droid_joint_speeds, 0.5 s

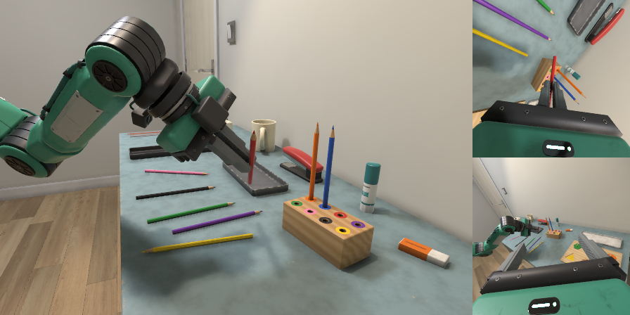R joints 17 37 42 114 -86 91 -25, 507 -474 1104, 73 65 -22, 65 -76 -7, 110. L joints 50 -8 -48 83 -1 -90 -18, 713 -103 914, 72 -3 -70, 65 40 65, 7. Torso joints 575. Camera 552 -484 1050, 34 89 -30, 93 -36 0

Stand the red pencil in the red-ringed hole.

[0.00, 0.00, 0.00, 0.00, 0.00, 0.00, 0.00, 0.00, 0.16, -0.23, 0.10, -0.51, -0.06, 0.33, 1.34, 1.00, 0.000]
